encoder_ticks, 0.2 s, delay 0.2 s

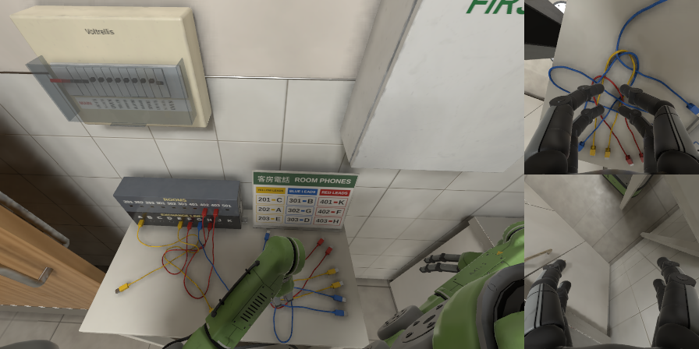R joints 66 -12 56 72 114 155 8, 242 -562 981, 0 0 -100, 77 64 0, 126, tips 18 -74 147, 18 74 147, -18 74 147, -18 -74 147. L joints -51 -17 42 84 124 142 10, 302 -72 909, 0 3 -100, 97 26 1, 21, tips 18 19 147, 18 -18 147, -18 -18 146, -18 19 147. Torso joints 810. Base. Camera 109 -10 1654, 66 -7 -75, -11 -99 0
2801,1909,2680,2869,3347,3811,2140,126,18,-74,147,18,74,147,-18,74,147,-18,-74,147,1465,1850,2525,3005,3455,3662,2167,21,18,19,147,18,-18,147,-18,-18,146,-18,19,147,810,0,0,2048

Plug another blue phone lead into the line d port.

2801,1908,2681,2869,3347,3812,2139,126,18,-74,147,18,74,147,-18,74,147,-18,-74,147,1319,2002,2460,2880,3520,3582,2104,21,18,18,147,18,-19,147,-18,-18,146,-18,19,147,810,0,0,2048
